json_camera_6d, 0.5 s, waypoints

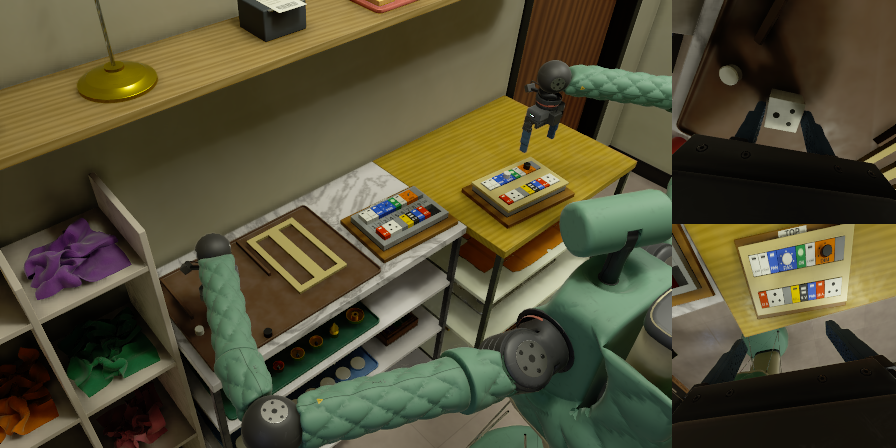R 593 -244 1812, 0 75 66, 81 -39 43, 110. L -296 221 1631, 0 75 67, 43 -60 67, 50. Base. Camera 2130, 0 -75 -67
{"right": {"position": [0.593, -0.244, 1.812], "rotation": [-0.584, -0.538, 0.608, 0.812, -0.390, 0.435], "gripper": 0.110}, "left": {"position": [-0.296, 0.221, 1.631], "rotation": [-0.900, -0.288, 0.326, 0.435, -0.602, 0.670], "gripper": 0.050}, "base": [0.000, 0.000, 0.000]}

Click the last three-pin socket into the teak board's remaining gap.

{"right": {"position": [0.594, -0.244, 1.812], "rotation": [-0.584, -0.538, 0.608, 0.812, -0.390, 0.435], "gripper": 0.110}, "left": {"position": [-0.295, 0.211, 1.622], "rotation": [-0.900, -0.292, 0.322, 0.435, -0.599, 0.672], "gripper": 0.034}, "base": [0.000, 0.000, 0.000]}
